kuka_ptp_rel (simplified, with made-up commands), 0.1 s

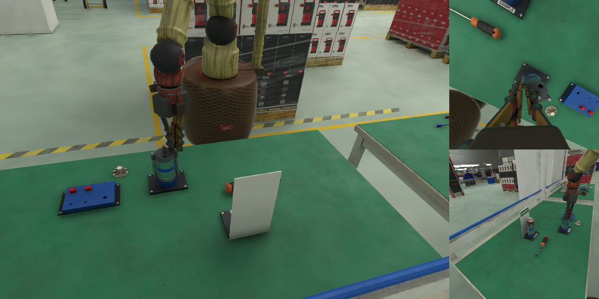R joints 27 11 35 95 0 39 -61, 504 -244 150, 0 0 -100, 56 -83 0, 7. Torso joints 244. Base. Camera 1233 -266 677, -77 20 -60, 22 98 4

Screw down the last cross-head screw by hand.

PTP_REL {A1 -0.12, A2 0.01, A3 0.00, A4 -0.01, A5 -0.09, A6 0.08, A7 12.17}
GRIP(0.4)
